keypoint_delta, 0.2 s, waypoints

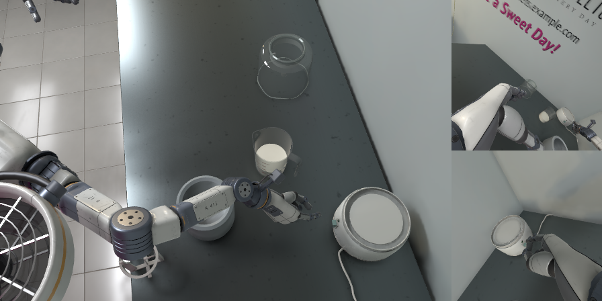R 157 971 346, 57 58 58, 48 34 -81, 0, tips 33 78 94, 29 110 121, 6 40 64, -10 37 59, -22 37 55. L -462 673 755, 70 38 -60, -60 -13 -79, 96, tips 15 12 123, 21 -106 124, 4 -106 125, -13 -107 122, -28 -104 102. Camera 2080, -4 89 45, 100 5 0

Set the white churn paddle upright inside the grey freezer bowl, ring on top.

R501500499498500501499499501t500500500i500500500m500500500r500500500l500500500 L500500500
